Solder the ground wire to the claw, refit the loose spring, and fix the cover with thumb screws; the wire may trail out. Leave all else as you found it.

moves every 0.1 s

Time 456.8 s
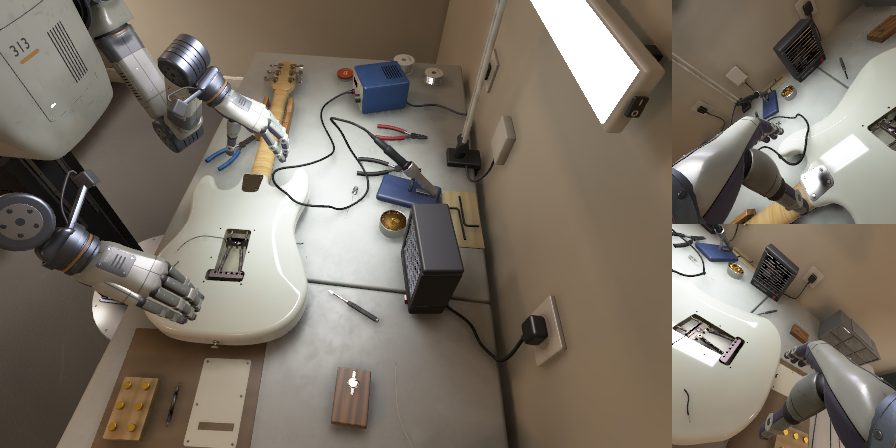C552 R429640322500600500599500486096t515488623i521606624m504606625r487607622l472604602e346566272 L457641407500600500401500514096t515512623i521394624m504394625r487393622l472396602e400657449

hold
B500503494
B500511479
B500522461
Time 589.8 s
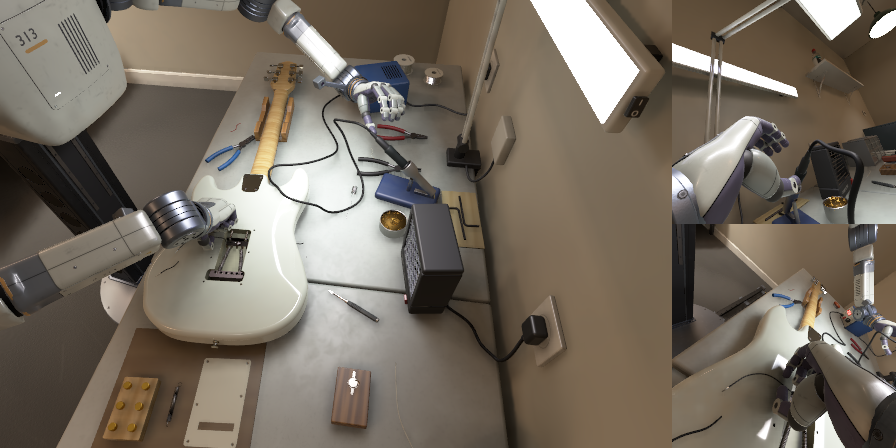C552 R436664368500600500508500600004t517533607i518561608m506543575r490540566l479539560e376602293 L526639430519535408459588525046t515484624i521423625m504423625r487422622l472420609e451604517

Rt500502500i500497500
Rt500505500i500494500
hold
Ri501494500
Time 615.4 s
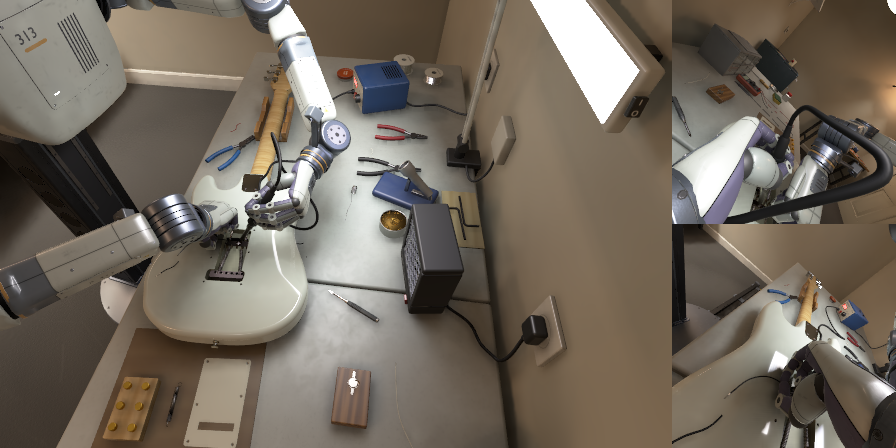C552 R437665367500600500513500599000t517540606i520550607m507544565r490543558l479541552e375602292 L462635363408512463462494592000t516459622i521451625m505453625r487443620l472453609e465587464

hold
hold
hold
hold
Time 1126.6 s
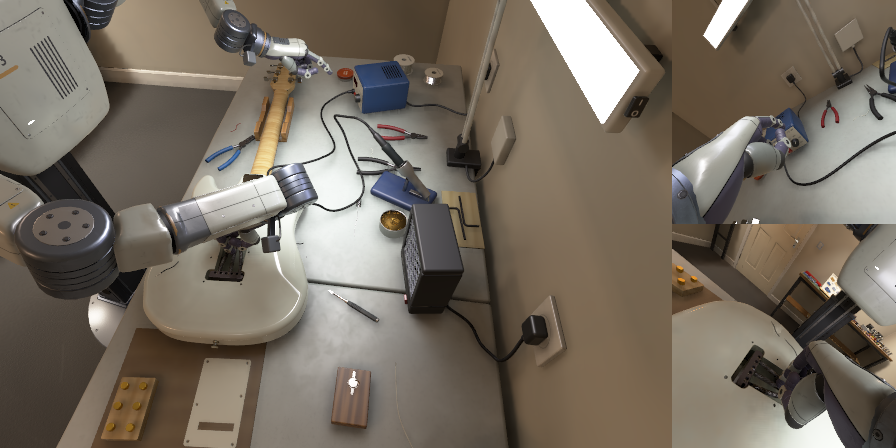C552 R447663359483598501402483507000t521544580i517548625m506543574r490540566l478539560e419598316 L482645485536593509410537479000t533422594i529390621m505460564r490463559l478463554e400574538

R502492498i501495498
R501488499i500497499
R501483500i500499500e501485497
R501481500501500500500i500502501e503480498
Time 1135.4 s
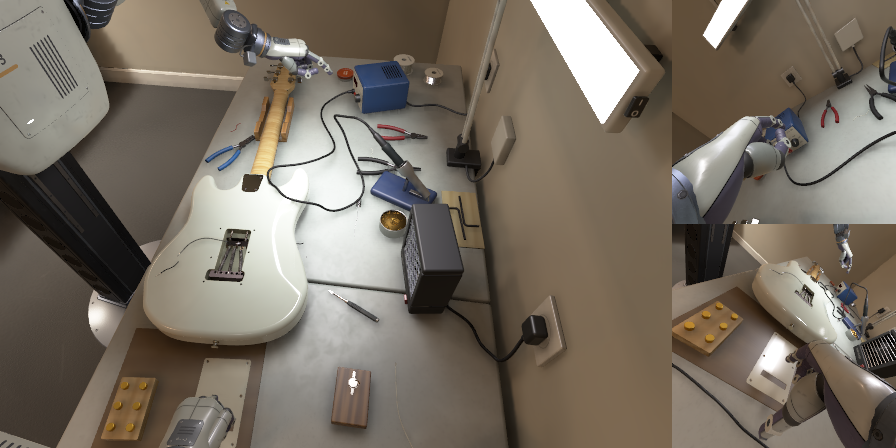C552 R448667275500600501505499600069t515488623i515601625m506543574r490540566l478539560e379594273 L482645485536593509410537479000t533422594i529390621m505460564r490463559l478463554e400573538

hold
R500501500t500503501i500501500
R500502500t500516501i500490500
R500504500
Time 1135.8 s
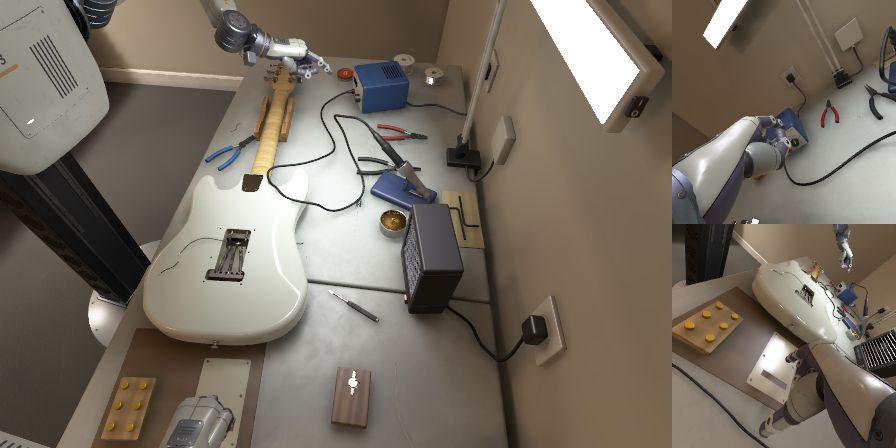C552 R448668275500600501505499600062t515493624i515598626m506543574r490540566l478539560e379594273 L482645485536593509410537479000t533422594i529390621m505460564r490463559l478463554e400573538

R500505500t500511498i500490496
R500505500t500508493i500490486
R500505500t501511486i501488483
R500505500t500510485i501490487
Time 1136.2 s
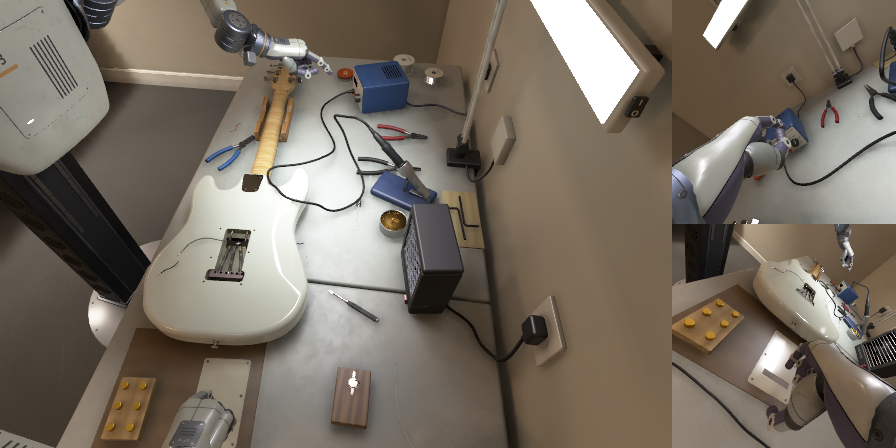C552 R448669275500600501505499600036t516510617i516580613m506543574r490540566l478539560e380595274 L482645485536593509410537479000t533422594i529390621m505460564r490463559l478463554e400573538

R500505500t501510489i501490495
R500505500t501511495i501490499
R501505500t501509498i501495500
R501504499t500503500i500496500
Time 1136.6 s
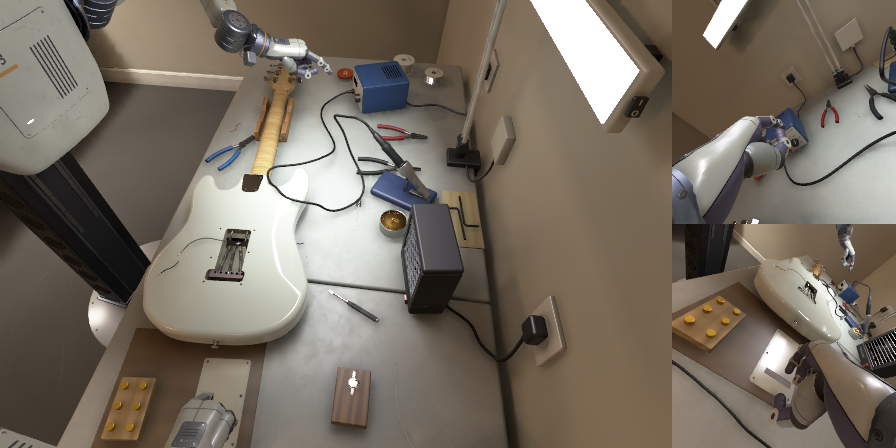C552 R448671275500600501505499600018t517523607i517569608m506543574r490540566l478539560e380596274 L482645485536593509410537479000t533422594i529390621m505460564r490463559l478463554e400573538

R500504499i500498500
R500504500t500499500
R500505501t500503500
R500505500t500501499i500498499r500500499
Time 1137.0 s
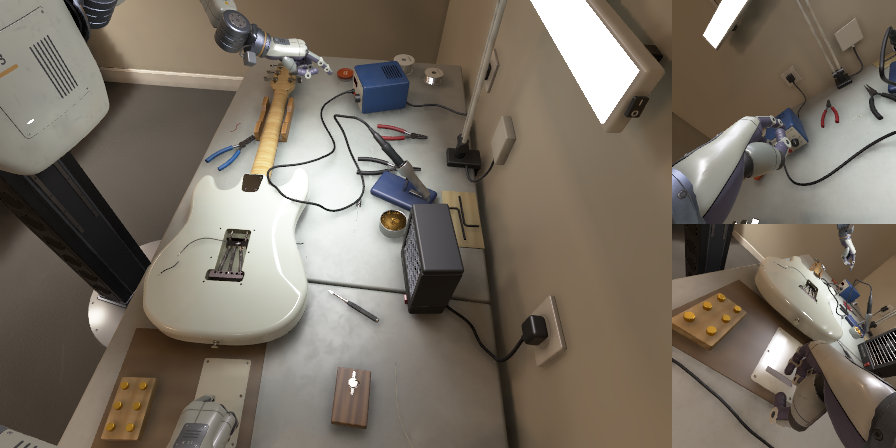C552 R449673275500600501505499600016t517524607i517567608m506543574r490540566l478539560e381597275 L482645485536593509410537479000t533422594i529390621m505460564r490463559l478463554e400573538

R500505500t500503500i500500499r501500500
R500505500t500501499i500498499r500500499
R500505500t500503499i500497499m500500497r500500497l501500497
R500505500t500499500i500501501m500500501r500500501l501500500
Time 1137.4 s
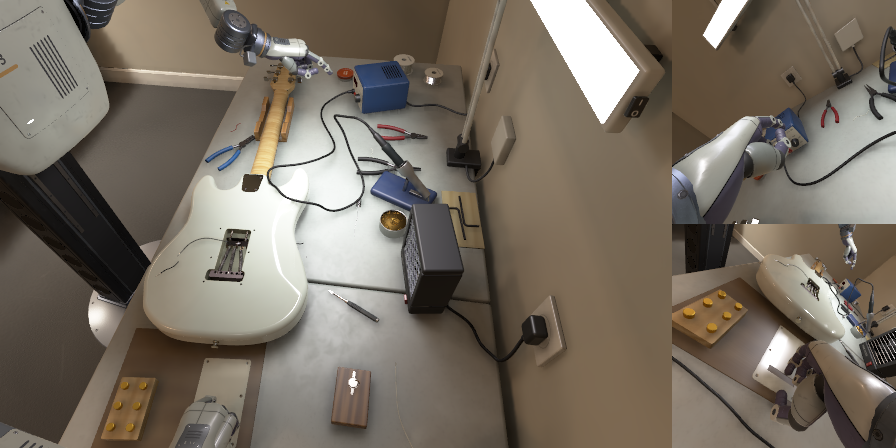C552 R449675275500600501505499600012t517527606i518565607m506543573r490540565l479539559e381598275 L482645485536593509410537479000t533422594i529390621m505460564r490463559l478463554e400573538

R500505500t501500501m500500501r500500501
R500505500i500502501
R500505500
R500505500
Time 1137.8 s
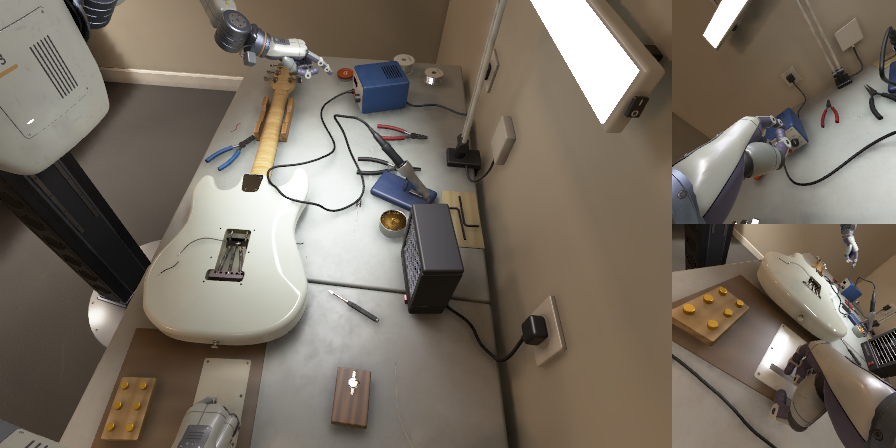C552 R449677275500600501505499600013t518527607i518567608m506543574r490540566l479539559e382599276 L482645485536593509410537479000t533422594i529390621m505460564r490463559l478463554e400573538

R500505500
R500505500
R500503500
hold
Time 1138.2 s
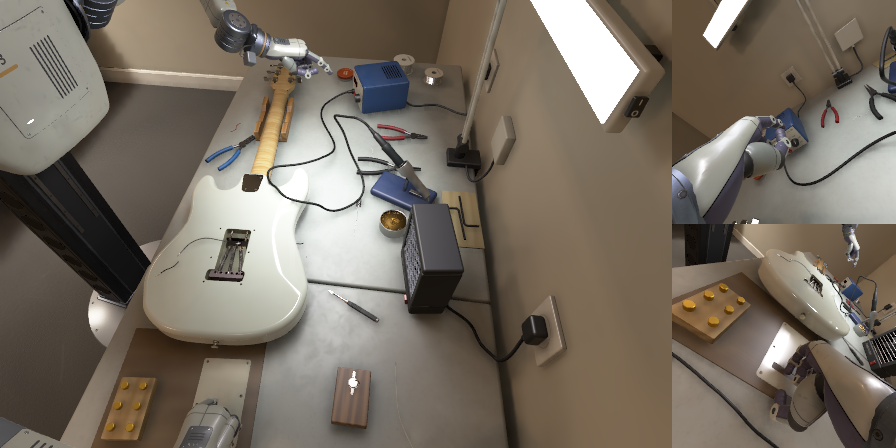C552 R449678275500600501505499600013t518527607i518567608m506543574r490540566l479539559e382600276 L482645485536593509410537479000t533422594i529390621m505460564r490463559l478463554e400573538

hold
R500500500
R500501500
R500503500
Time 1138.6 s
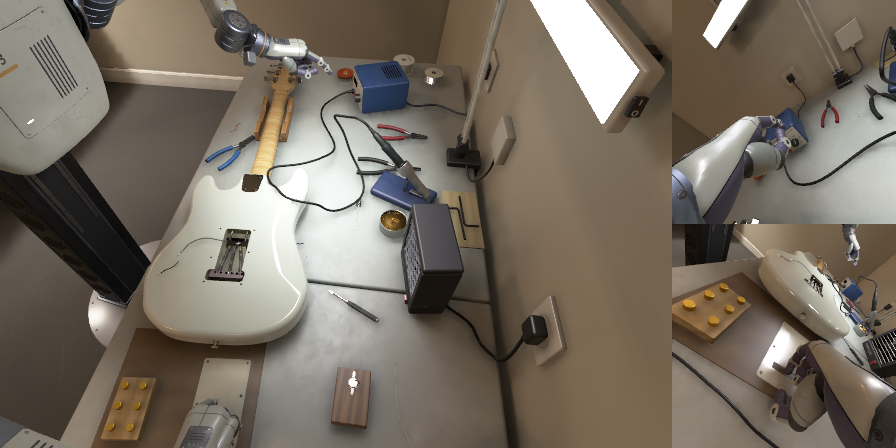C552 R449678275500600501505499600013t518527607i518567608m506543574r490540566l479539559e382600277 L482645485536593509410537479000t533422594i529390621m505460564r490463559l478463554e400573538

R500505500e502499501
R500505500
R500504500
R500504500t499500500 L500500500
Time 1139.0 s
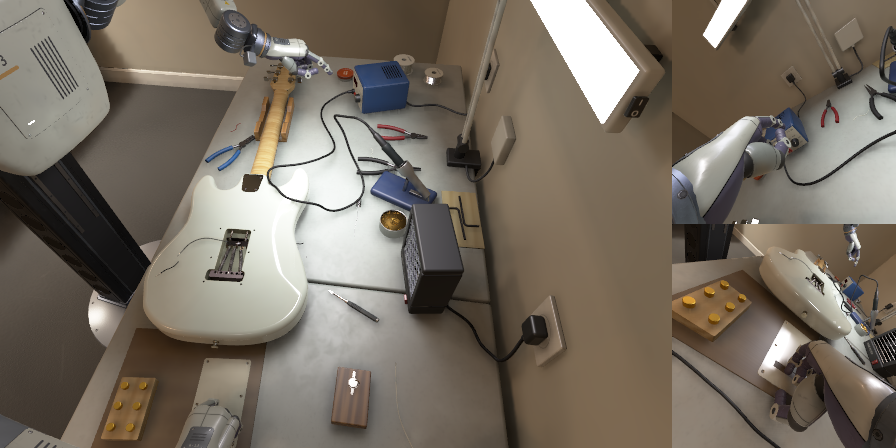C552 R449680275500600501505499600013t518527607i518567608m506543574r490540566l479539559e383600277 L482645485536593509410537479000t533422594i529390621m505460564r490463559l478463554e400574538

R500500500
Ri499500500
hold
hold
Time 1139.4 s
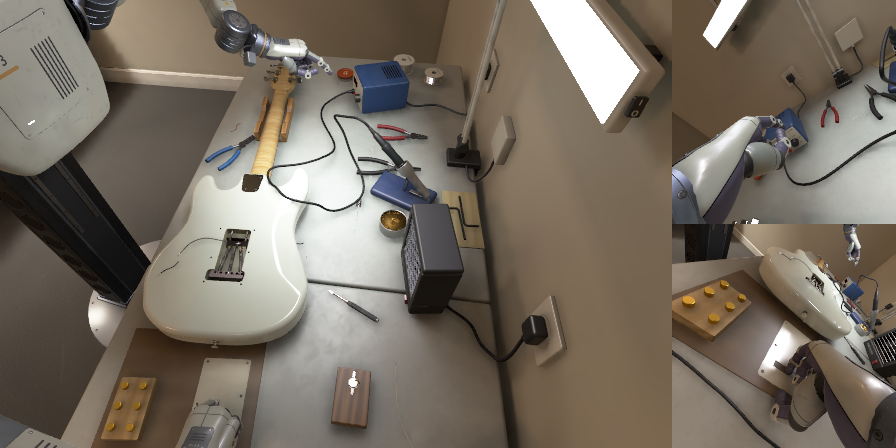C552 R449680275500600501505499600013t517527607i517567608m506543574r490540566l479539559e383600277 L482645485536593509410537479000t533422594i529390621m505460564r490463559l478463554e400574538

hold
hold
Rt501505500i501495500
hold
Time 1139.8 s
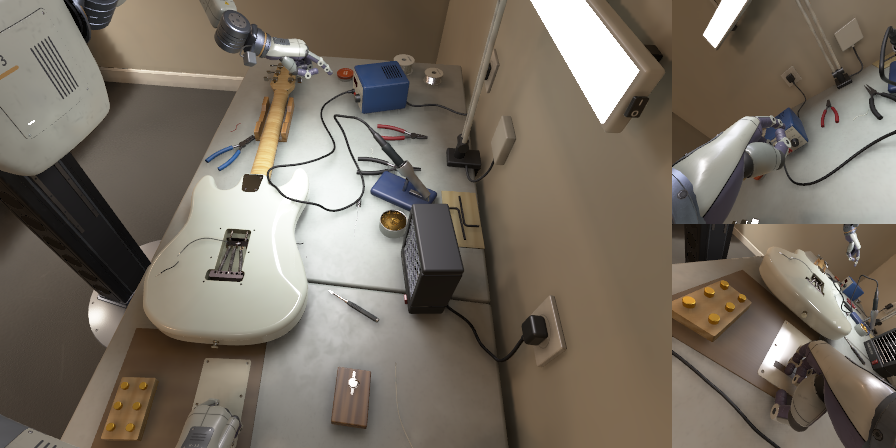C552 R449680275500600501505499600011t517528607i517566608m506543574r490540566l479539559e383600277 L482645485536593509410537479000t533422594i529390621m505460564r490463559l478463554e400574538

hold
Rt500500499i500499499
Rt500502498i500497498m500500498r500501498l500501498
Ri500496498m500500497r500500497l500500497
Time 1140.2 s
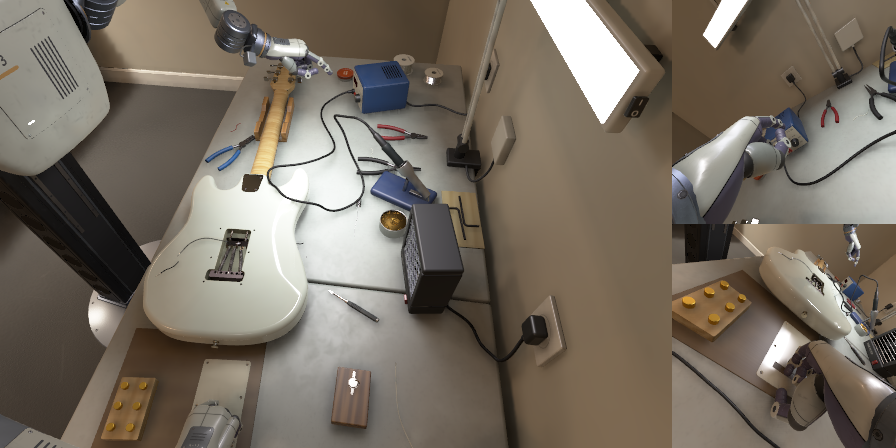C552 R449680275500600501505499600010t518529607i518564608m506543574r490540565l479539559e383600277 L482645485536593509410537479000t533422594i529390621m505460564r490463559l478463554e400574538

R500501500t500504498m500500497r500500497
Ri501496499m500500497r500500497l500500498
R500502500m500500497r500500497l501501498
Rm500500497r500500497l501501498
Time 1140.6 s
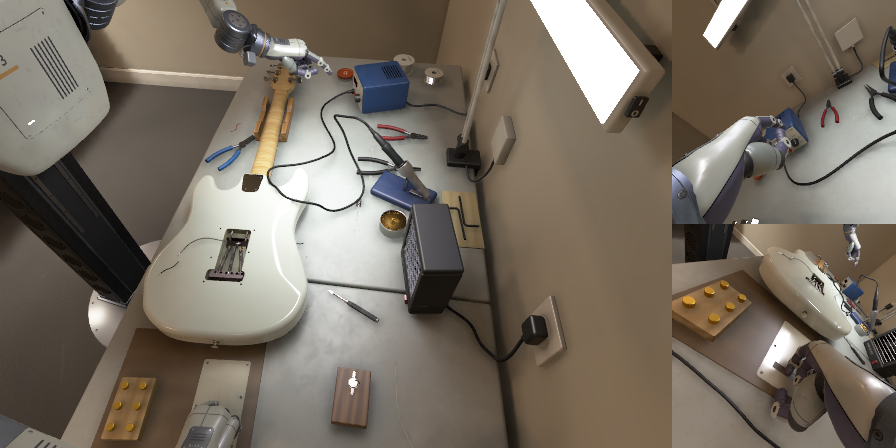C552 R449680275500600501505499600010t518529606i518564608m506543569r490540561l479540556e383600277 L482645485536593509410537479000t533422594i529390621m505460564r490463559l478463554e400574538

Rm500500497r500500497l500501498
hold
R500501500m500501498r500501498l500501498
hold
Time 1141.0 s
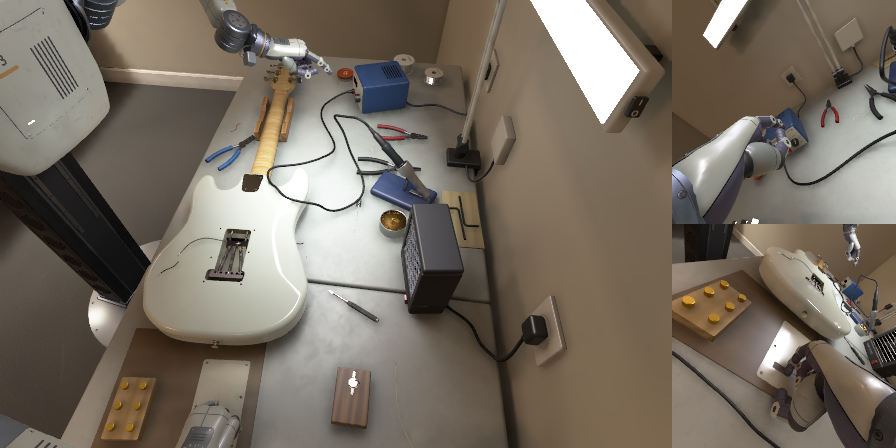C552 R449680275500600501505499600010t518529606i518564608m506544566r490540558l479541553e383600277 L482645485536593509410537479000t533422594i529390621m505460564r490463559l478463554e400574538

hold
Rm500500499r499502499
hold
hold
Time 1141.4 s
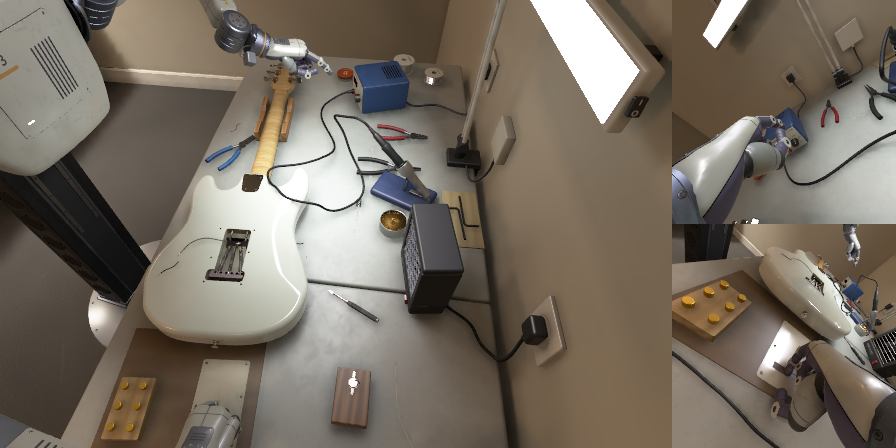C552 R449680275500600501505499600010t518529606i518564608m506544565r490542557l479541552e383600277 L482645485536593509410537479000t533422594i529390621m505460564r490463559l478463554e400574538

R500497500
R500493499
R500486498
R500480498
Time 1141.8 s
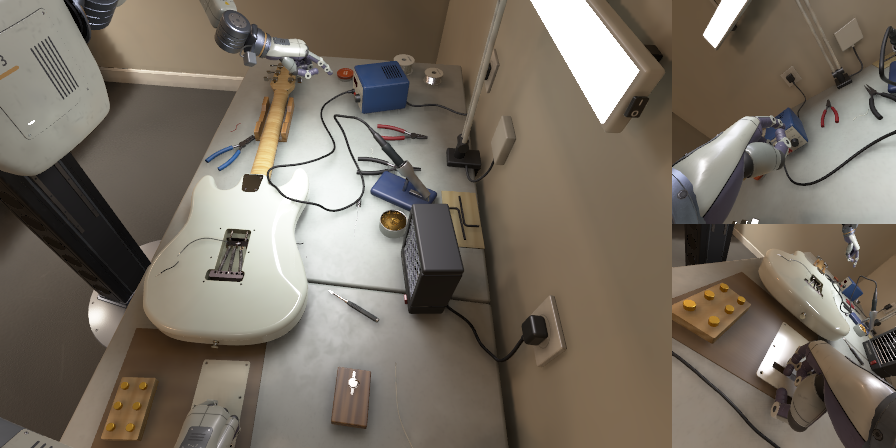C552 R448678275500600501505499600010t518529606i518565608m506544565r490543557l479541552e382599276 L482645485536593509410537479000t533422594i529390621m505460564r490463559l478463554e400574538

R500475498
R499475498
R499483498
R500492499
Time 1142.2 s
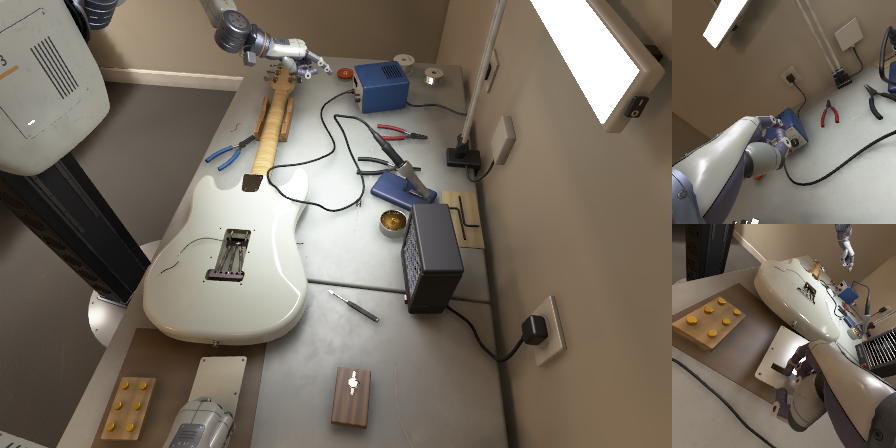C552 R448669274500600500505500600010t518530606i518565608m506544565r490543557l479541552e380595274 L482645485536593509410537479000t533422594i529390621m505460564r490463559l478463554e400574538

hold
hold
hold
R500488500t500503499i500495497
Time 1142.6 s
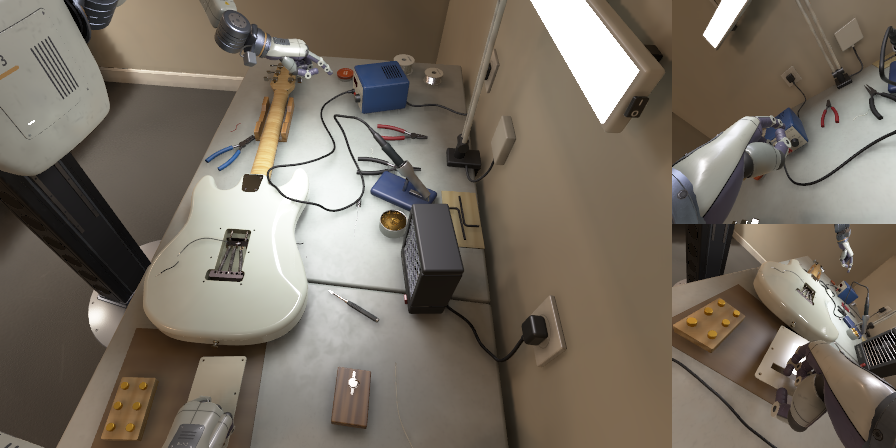C552 R448669274500600501505500600010t518530606i518565608m506544565r490543557l479541552e380595274 L482645485536593509410537479000t533422594i529390621m505460564r490463559l478463554e400574538

R499474500
R499461505e490479491
R499458514e488476491
R499468529
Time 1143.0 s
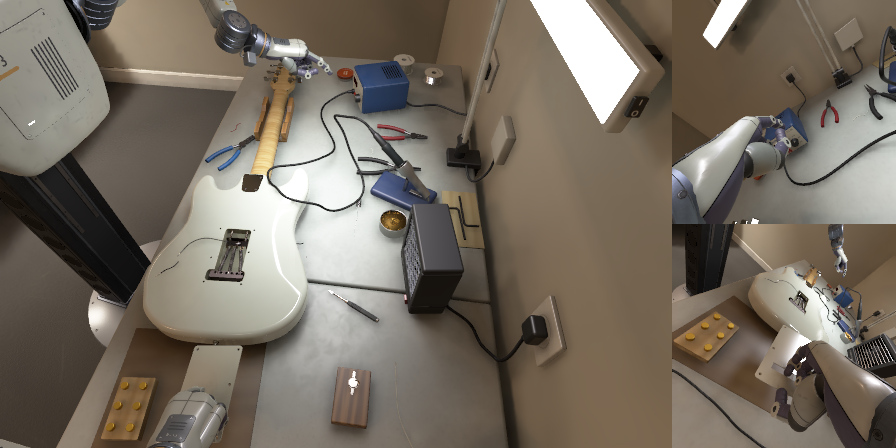C552 R448657276500600500505500600010t518529606i517564608m506544565r490543557l479541552e376588271 L482645485536593509410537479000t533422594i529390621m505460564r490463559l478463554e400574538

R499482542500501500500
R499494551
R500497552
R500498554500500500500e501496500
